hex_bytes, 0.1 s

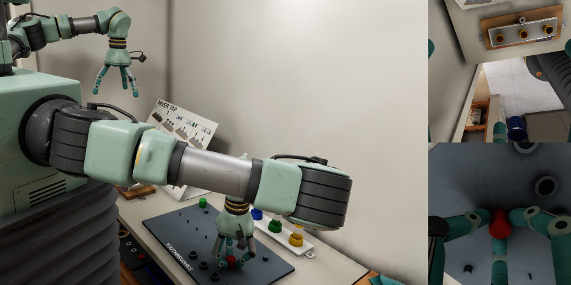R 81 563 695, 0 100 1, -92 -1 40, 25, tips 0 -21 146, 18 10 145, -17 10 145. L -331 255 1212, 0 100 0, 85 0 -52, 142, tips 0 82 147, 71 -41 147, -71 -41 147. Base. Camera 593, 2 34 94, 100 -7 0

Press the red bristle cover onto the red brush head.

800800800800800800F518008247ED7CA7E47E68247E57E9800800800800800800000800800800800800800800800800800800800
